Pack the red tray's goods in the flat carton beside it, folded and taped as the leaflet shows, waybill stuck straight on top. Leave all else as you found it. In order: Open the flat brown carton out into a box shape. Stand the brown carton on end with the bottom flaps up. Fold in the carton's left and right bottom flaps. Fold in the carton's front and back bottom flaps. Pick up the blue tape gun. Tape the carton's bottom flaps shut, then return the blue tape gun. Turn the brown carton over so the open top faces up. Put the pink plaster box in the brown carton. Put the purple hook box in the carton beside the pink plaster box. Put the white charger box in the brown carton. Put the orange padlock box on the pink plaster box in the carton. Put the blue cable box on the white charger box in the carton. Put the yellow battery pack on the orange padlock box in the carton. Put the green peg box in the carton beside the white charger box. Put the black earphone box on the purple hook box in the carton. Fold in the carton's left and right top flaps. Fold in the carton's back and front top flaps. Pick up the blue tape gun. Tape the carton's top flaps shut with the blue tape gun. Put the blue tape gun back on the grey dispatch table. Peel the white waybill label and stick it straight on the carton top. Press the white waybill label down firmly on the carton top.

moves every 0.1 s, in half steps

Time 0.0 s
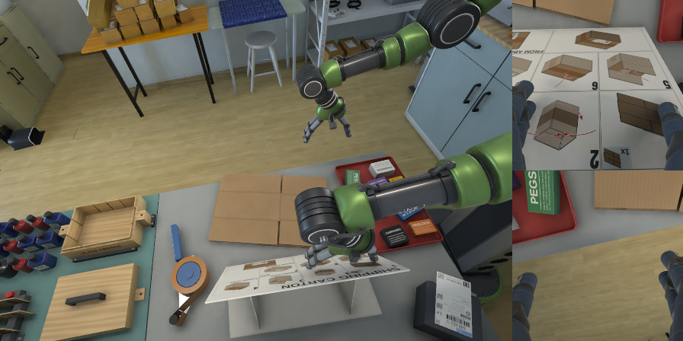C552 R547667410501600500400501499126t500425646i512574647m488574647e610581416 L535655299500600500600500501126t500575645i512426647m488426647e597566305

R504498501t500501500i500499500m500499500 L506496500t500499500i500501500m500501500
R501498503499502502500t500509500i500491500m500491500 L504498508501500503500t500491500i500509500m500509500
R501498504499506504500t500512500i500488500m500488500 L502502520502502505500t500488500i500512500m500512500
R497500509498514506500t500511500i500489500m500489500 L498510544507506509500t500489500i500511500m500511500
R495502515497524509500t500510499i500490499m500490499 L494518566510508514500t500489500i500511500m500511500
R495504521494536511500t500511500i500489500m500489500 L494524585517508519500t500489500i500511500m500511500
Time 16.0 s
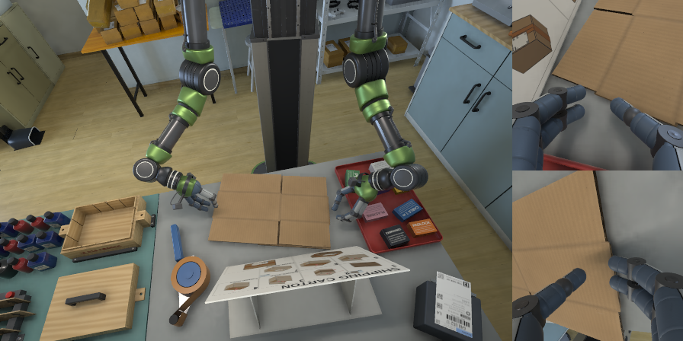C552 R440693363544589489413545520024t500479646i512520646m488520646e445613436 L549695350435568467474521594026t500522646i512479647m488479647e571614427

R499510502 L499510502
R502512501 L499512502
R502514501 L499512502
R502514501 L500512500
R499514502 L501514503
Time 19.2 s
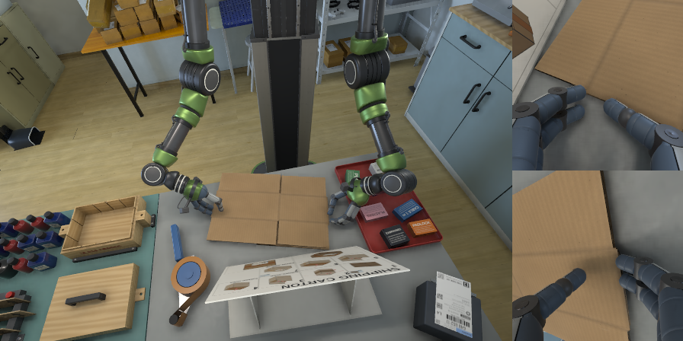C552 R444698362543590489413544521033t500479646i512528648m488530648e445613435 L545703351435569467474521594018t500515642i512479647m488479647e571614424

Ri500487497m500481496 Lt500516505
Ri500486497m500479496 Lt500517505
Ri500485496m500478495 Lt500519506
Ri500484496m500476494 Lt500520506
Ri500483496m500475494 Lt500522506
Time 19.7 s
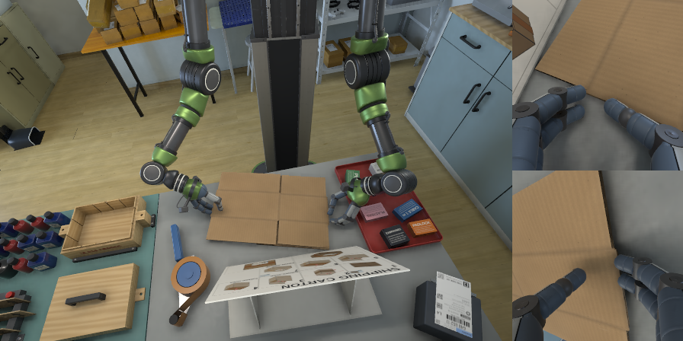C552 R444697362543590489413544521031t500479646i512526648m488529648e445613435 L545703351435569467475521594019t500516643i512479647m488479647e571613423

Ri500483495m500474493 Lt500523506
R516502503i500482495m500474492 Lt500524506
R520502505m500473492 L483508505t500525506
R522500503i500482495m500472491 L481508506t500526505
R526496505m500472491 L477508507t500526505
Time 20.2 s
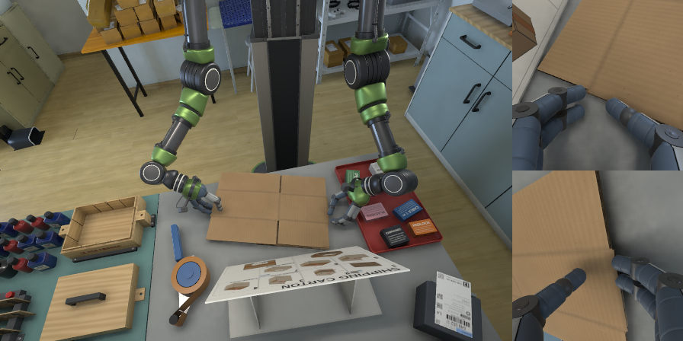C552 R443697361542590489412544521029t500479646i512523647m488526648e446613435 L546702350436569467475522594021t500517644i512479647m488479647e571613423

R528490505i500481494m500471490 Lt500527505
R528482505m500470490 L478510507t500528505
R528472505i500480494m500469489 L483510507t500529505
R528462504m500468489 L489510507t500530505
R528452504i500481494m500468489 L491510507t500531505
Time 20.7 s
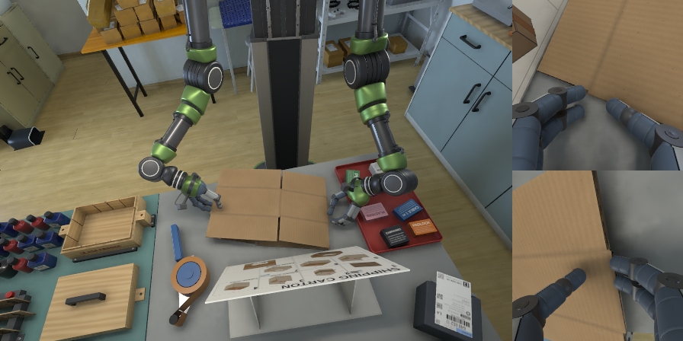C552 R444691361542590489412543521025t500479646i512520646m488523646e448614438 L546702350436569467475522594022t500518644i512479647m488479647e571613423

R530440504 L489508507t500531504
R533430503 L480508510t500531504
R540418501i500492498 L466508512t500531503
R549414500i500497500m500484495 L452508515t500531503
R559414499i500501501m500487496 L440508515t500524503
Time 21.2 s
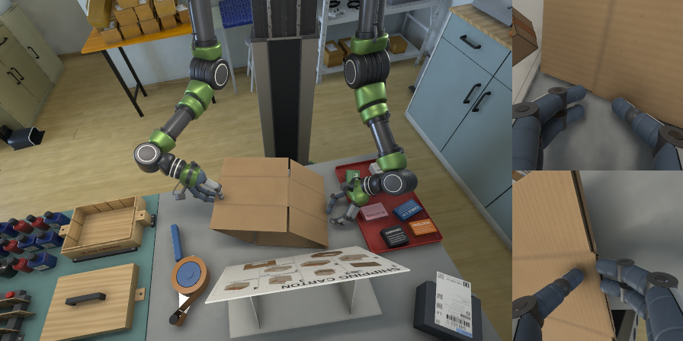C552 R449675361543590489413544520015t500476646i512507643m488509642e452615443 L544701350435569467475522594028t500525646i512479647m488479647e571614424

R573426496t500504499i500504502m500489498 L433508515
R587444494501502496500i500507503m500492499 L432510514
R596468493t500506498i500509503m500495500 L445508513t500519502
R596490493t500508498i500510502m500498501 L463508510
R591506494502502501500t500507498i500510502m500504502 L489500509497494503500t500510501
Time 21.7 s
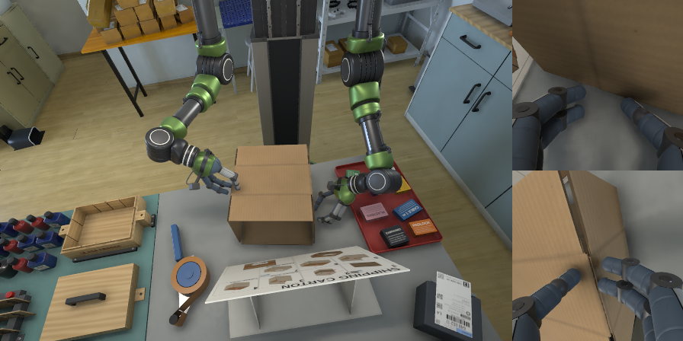C552 R465663359544589490413545521020t500474646i512515646m488507643e456616449 L534701352435569468475521595038t500535648i512479647m488479647e568614427

R582514495501502503500t500507498i500508501m500507502 L514498513495492507500t500506501
R576518495501500504500m500509502 L536490519494486511500t500502501
R567520496500500506500t500506499m500510502 L554478521491482514500t500498500
R559522495501500509500t500501500i500504500m500513502 L566466523488476517500t500491499
R553522495501502509500i500504500m500511501 L572456525485472520500t500486497
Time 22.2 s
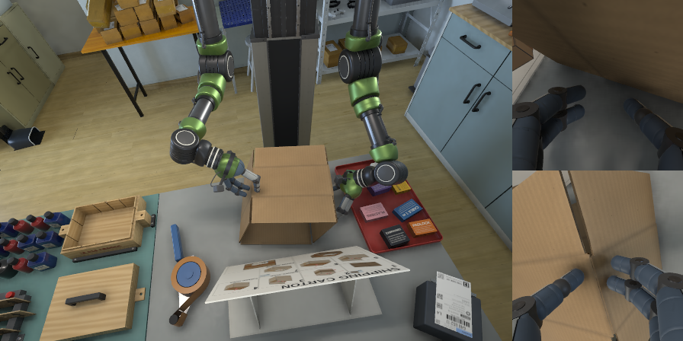C552 R480665358542590490412543521027t500477645i512523647m488519646e457616451 L541698355433562458464522591039t500536648i512479647m488479647e569615435

R546522495501502509500t500499500 L575450528484470522500t500487497
R544522496501500509500t500499500 L576446531481468523500
R539522497502500507500t500495500i500503500m500504500 L576450531482468521500
R537520496502500507500t500495500i500503500 L574454530480470521500t500498500
R533520497502500507500t500494500 L569462526483474517500
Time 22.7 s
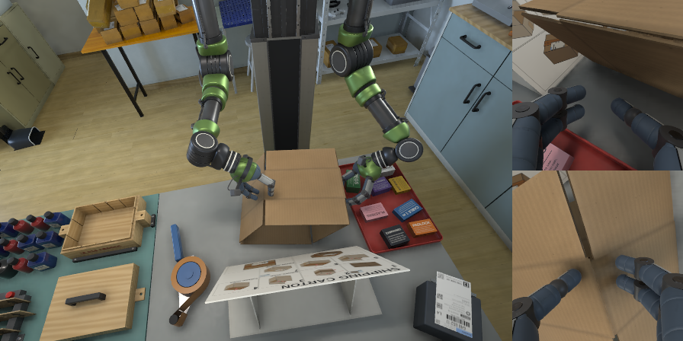C552 R489670356536593492410537522038t500473645i512528647m488528647e457616451 L557688360436545438442525577026t500523645i512479647m488479647e565616446

R530522498 L562470524484478516500
R526522498501500504500t500497500 L547478518488484511500
R519520500t500498500 L530486512492490506500
R513516500 L514492507497494503500
hold
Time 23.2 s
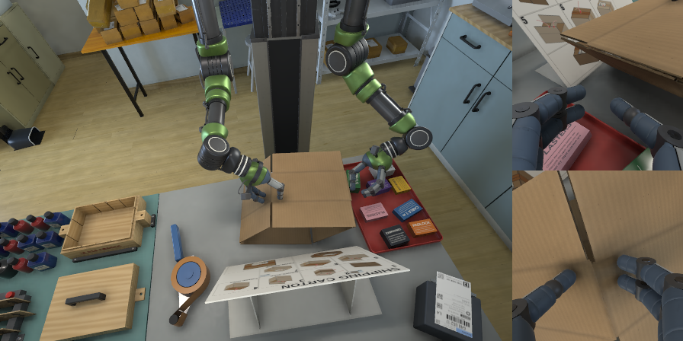C552 R494674356533594492409534522044t500468645i512529647m488529647e457616449 L567683363441536428432526568026t500522646i512479647m488479647e562615448

R504506501i500499500
Rt500504499i500496499m500497499
Rt500508499i500494499m500494499
Rt500511498i500492498m500492498
R497498503i500495499m500494499
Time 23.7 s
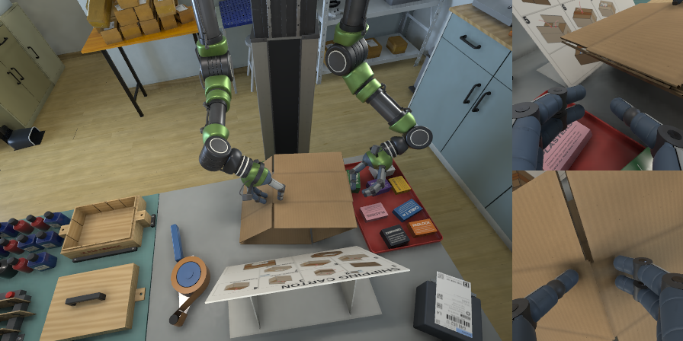C552 R495674356534594492409534522035t500473644i512524646m488524646e457616449 L567683363441535427431526568026t500522646i512479647m488479647e562615448

R495496502t500505500i500499500m500499500
R486488504t500494502i500507501m500507501
R473472505t500492502
R453456507t500491502i500506501
R431444510t500494501
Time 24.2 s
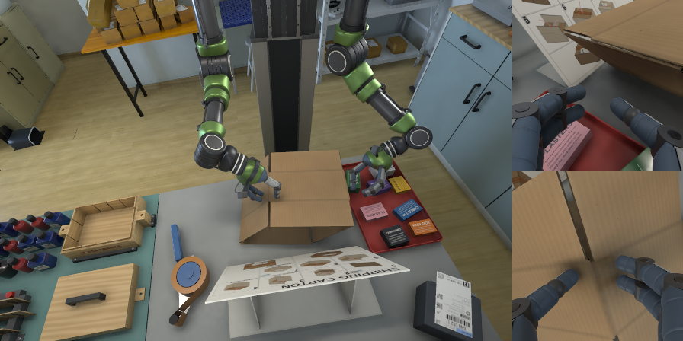C552 R491671356534594492409534522041t500470646i512528646m488528646e457616450 L567683363441535427431526568026t500522646i512479647m488479647e562615448

R416444511
R407450512t500499500
R402460513t500502499
R402468513t500503499
R407474512t500494499i500509500m500509500
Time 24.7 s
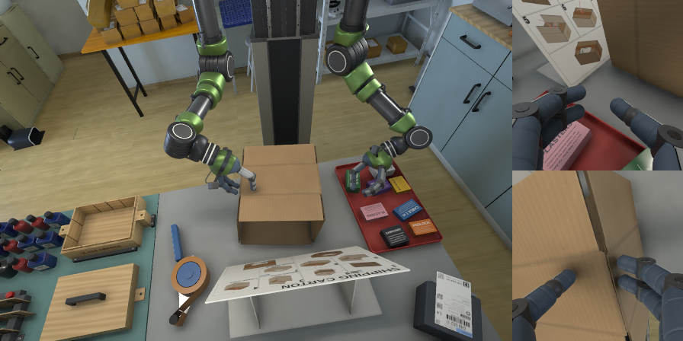C552 R472661358534594492409535522043t500468645i512529647m488529646e456616451 L567683364441535427431526568026t500522646i512479647m488479647e562615448

R411476512
R425478510t500493500i500508500
R442482507
R464488506
R482492504
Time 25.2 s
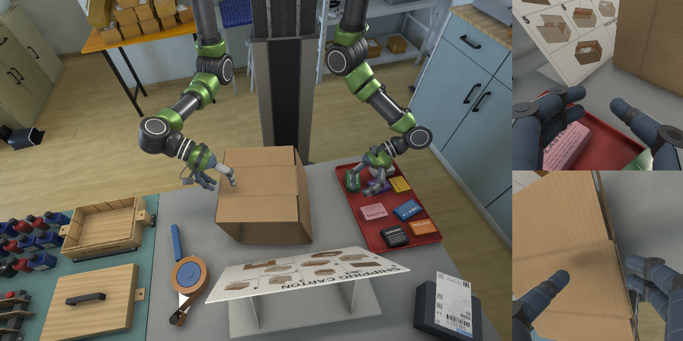C552 R458657360534594492409535522059t500461645i512537647m488538646e455615448 L567683363441535427432526568026t500522646i512479647m488479647e562615448

R492496504
hold
hold
hold
hold
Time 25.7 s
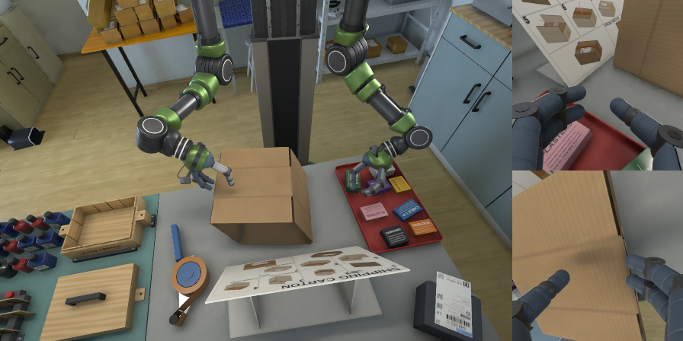C552 R457657360534594492409534522059t500461645i512537647m488538646e455615448 L567683363441535427431526568026t500522646i512479647m488479647e562615448

hold
R500500500 L501500503
hold
hold
hold
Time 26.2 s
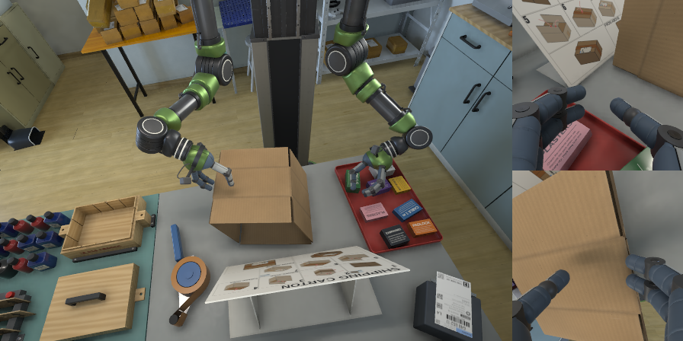C552 R457657360533594492409534522059t500461645i512537647m488538646e455615448 L567683364441535427431526568026t500522646i512479647m488479647e562615448

R486502504500502500500 L495492502492502497500t500504500i500496500m500496500
R468506508501506498500 L489486502485504495500t500512500i500487500m500487500
R442514516502512494500 L477478505467510491500t500515500i500485500m500485500
R421522521503518491500 L465470505452516485500
R410530526505524485500 L452468504433522479500
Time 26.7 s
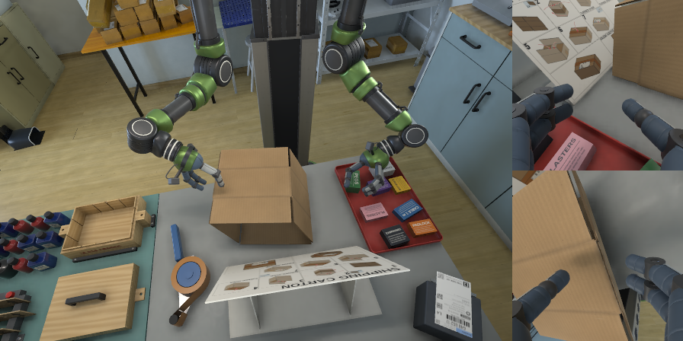C552 R447659362536593491412537529059t500461645i512537647m488538646e454615448 L563679364438525425438543565054t500536646i512465647m488465647e560615450

R409536530506528483500 L442468501419526472500t500502500
R421542532507532481500 L435474503407530468500
R436544533507534481500 L434480502402532466500
R452546530507534481500 L432488502399534467500
R462546529508534482500 L430492501399534467500
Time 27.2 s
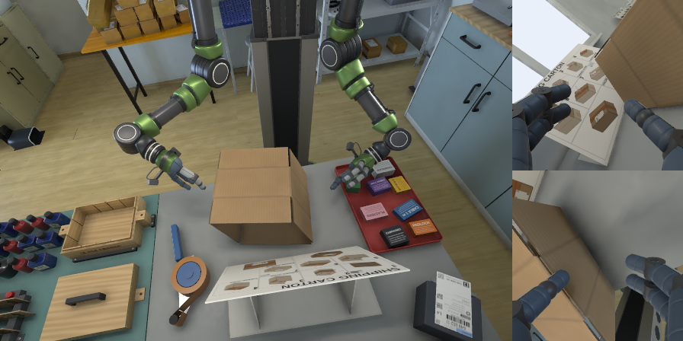C552 R433668368547587485427547550059t500461645i512537647m488538646e452615447 L549674364424492435464588531056t500537646i512464647m488464647e559615455

R473546529509534480500 L430496499400534465500
R484546528509536480500 L432500500400532465500
R499546527507536479500 L432504500400532465500
R514546526507534481500 L432510500400532465500
R535542521507532481500 L437520499407530468500
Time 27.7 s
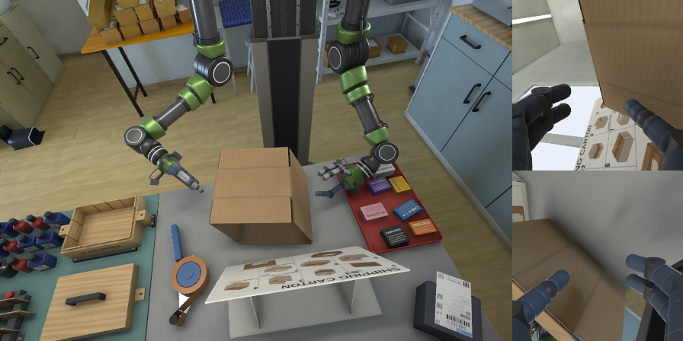C552 R432678373555581478450553568059t500461645i512537647m488538646e454616450 L534674364408476468487594468056t500537646i512464647m488464647e564615450

R551536518505528485500 L443526499417526471500
R555528513504522489500 L458526498436520478500
R548518508503516492500 L470522500457514485500
R532510505 L484514503475508491500
hold
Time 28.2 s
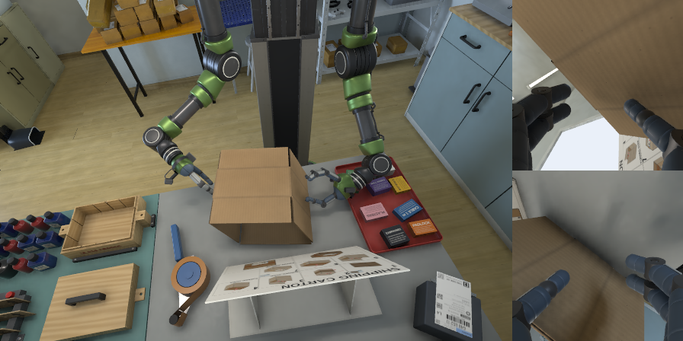C552 R441683374557577473463554575059t500461645i512537647m488538646e461615456 L527679364403480488491577437056t500537646i512464647m488464647e567616441

R506500502501502498500
hold
hold
hold
R508498503 L493498502
R516498501 L482498502
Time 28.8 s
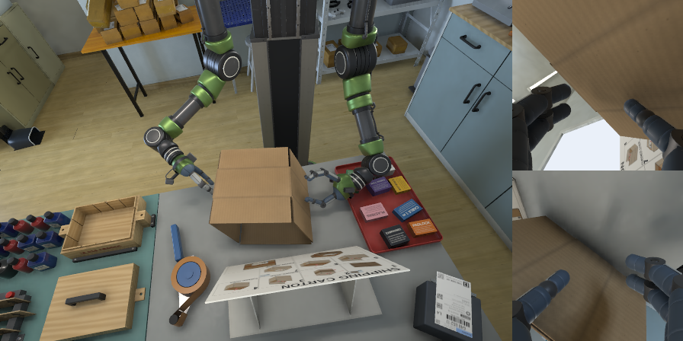C552 R441683374558577473464554576059t500461645i512537647m488538646e461615457 L526679364403480489492577436056t500537646i512464647m488464647e567616441

R525500502 L471498505
R532498500 L465498505
R530494500 L466496505
R525488500 L471490505
R521478501 L479480505506500500500
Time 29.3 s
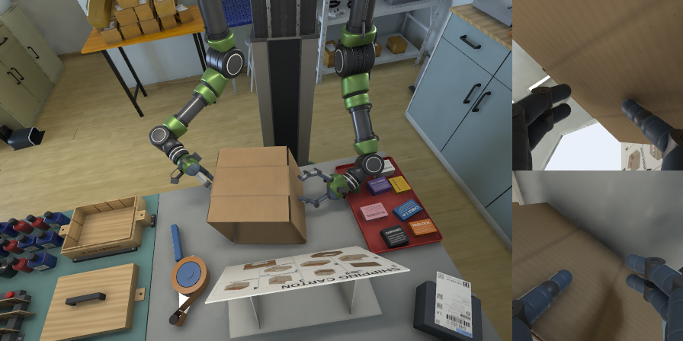C552 R446682374557577472464554576056t500465645i512537647m488538646e464615460 L521678364403480488492576436053t500534645i512464647m488464647e567616443

R518468502500498500500t500495501 L485466506515500499500t500504501
R516456501500496500500t500493501 L492452506530500500500t500504501
R516444501t500492502 L498440506544500501500
R520440498t500490502 L502434505557498501500
R523442495500494500500t500489502 L505434504564498499500t500502500
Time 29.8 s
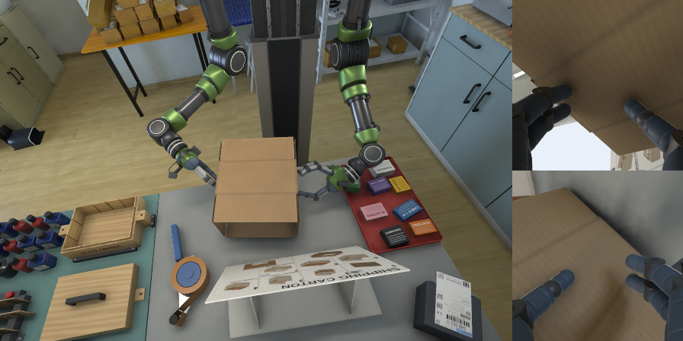C552 R448673373557577472464554576054t500466645i512537647m488538646e466615463 L520669364403484484493589454055t500537645i512465646m488464647e565615453

R527448495500492500500t500488501 L509442503568496498500i500498501
R530456493t500488501 L512452502570496499500
R530466492501492498500t500488501 L512462502572494500500i500497502
R530476492501490498500t500488501 L513470500571494502500t500501501
R532486492t500488501 L513482500571494502500i500496502
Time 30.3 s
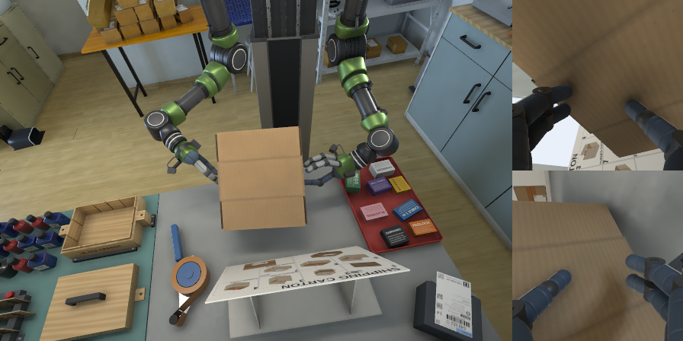C552 R451664371558577473462554575058t500462646i512537647m488538646e466614464 L524660365403496475495600502056t500538645i512466646m488464647e564614458

R532496492500490500500 L513492500571496502500
R532508492500490500500t500489500 L511504500573496502500i500495501
R532520492500490500500 L511514500573496502500
R530530493 L509524499571496502500
R527540497500490500500 L504534499569496503500t500502501
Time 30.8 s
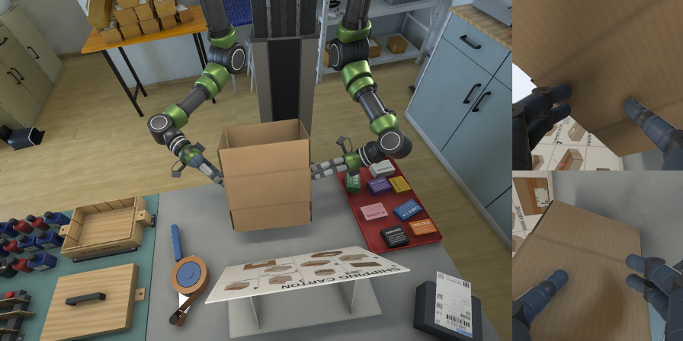C552 R455665368558577475460554574061t500460646i512537647m488538646e465615464 L529661364404508473494586550055t500537645i512465646m488464647e565615451

R523544500 L500540500561498502500i500495501
R519546500 L498542499550498503500
R516540503t500492500 L496538501535500502500i500495502
R511534504 L496530501521500501500
R506524506 L499520502511500500500i500494502
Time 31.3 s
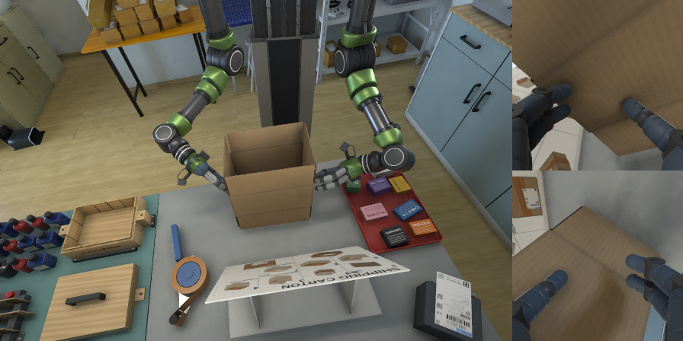C552 R457673367559577476459554573061t500459645i512537647m488538646e463615462 L531669364404516476492566575055t500536646i512465647m488464647e567616442

R498516506t500493500 L503514503t500503501
R486506504 L514506503
R474500502500496500500t500497500 L527500503
R468496500t500502500 L533496503t500500499i500500499
R468496500t500506500 L531494502t500499499i500504499
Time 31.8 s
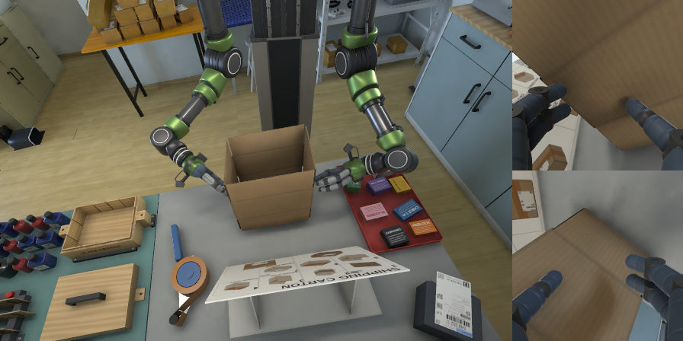C552 R453675367560577477457554572067t500454645i512537647m488538646e462615459 L534671364404516476492564576060t500539646i512460648m488464647e568616440

R480496502t500507500 L521496501t500498499
L512496502i500503499
hold
hold
hold
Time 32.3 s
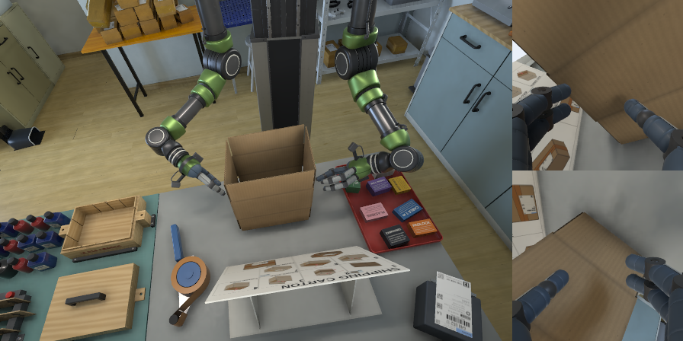C552 R451675368560577478457554572060t500460645i512537647m488538646e461615458 L537670364404516476492564576056t500537645i512464647m488464647e568616440

hold
R489492502498498506500t500492500i500509500m500509500 Lt500508500i500492500m500491500
R476482502495494515500t500484500i500517500m500517500 Lt500513500i500487500m500487500
R454464503490490528500t500476500i500525500m500524500
R437450506488484540500t500474500i500523500m500523501
R419438508485480550500t500481500i500519500m500519500
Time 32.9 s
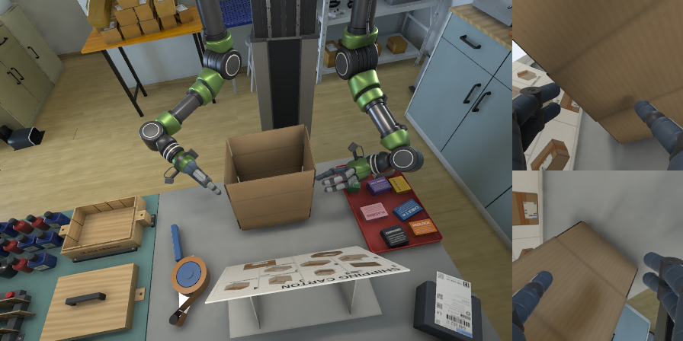C552 R445670368550583477447551568105t500438646i512560647m488560647e461615458 L537670364404516476492564576080t500549646i512452647m488452647e568616440

R408432508485478556500t500487500i500514500m500513500
R402428508483478560500i500508499m500508499
R400426508483478562500t500497500
R399426509483476562500
R401426510483476562500
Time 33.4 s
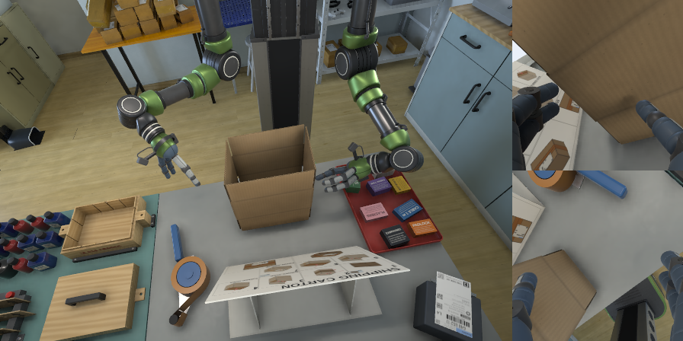C552 R424656369516594471420530552126t500425646i512574646m488574646e460616456 L537670364404516476492564576082t500550646i512451647m488451647e568616440

R406430510484478558500
R415436508485480554500
R432450506489484543500
R451464506493488532500
R471478505495494520500
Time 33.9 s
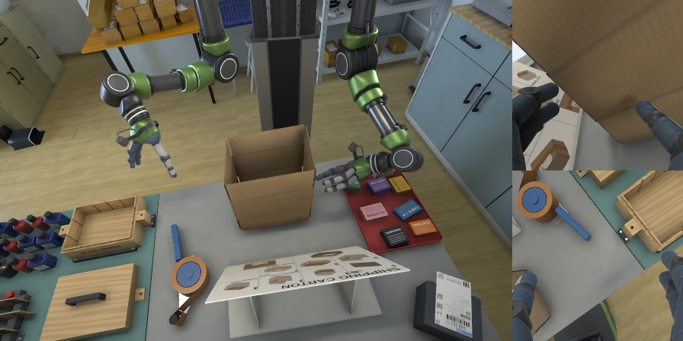C552 R407644370488592462408504538126t500425646i512574646m488574646e459616454 L537670364404516476492564576082t500550646i512451647m488451647e568616440

R486490504
hold
hold
hold
B497500500
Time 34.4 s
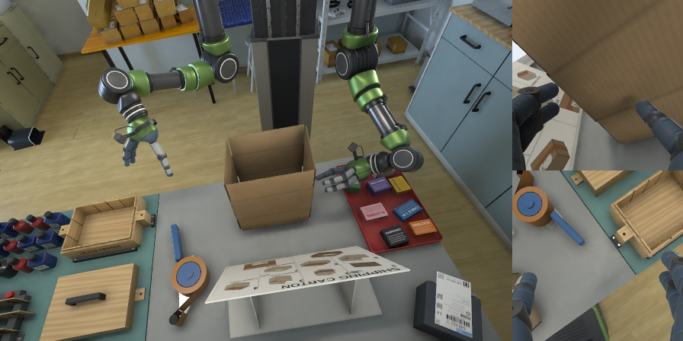C552 R405643370484591461407500537126t500425646i512574646m488574646e459616454 L537670364404516476492564576082t500550646i512451647m488451647e568616440

B489499500
B482498500
B485498500
B492499505
B493500519
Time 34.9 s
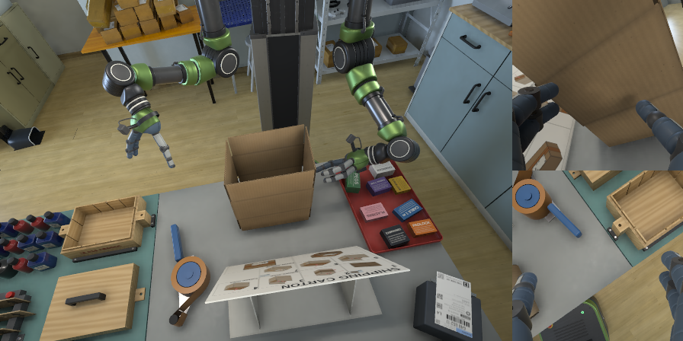C552 R406643377485591460407500536126t500425646i512574646m488574646e459616461 L538669373405516475491565576082t500550646i512451647m488451647e568616447

B487500536
B482499550
B479498557
B479499556
B482499546
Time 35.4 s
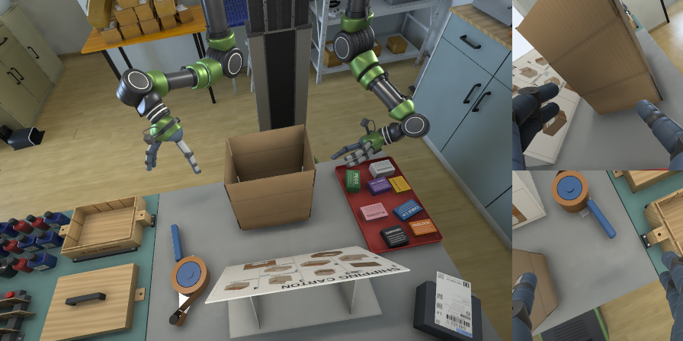C552 R427643368492591458402500518126t500425646i512574646m488574646e462616460 L557670388411516457477564573082t500550646i512451647m488451647e572616466

B489499530
hold
hold
hold
hold
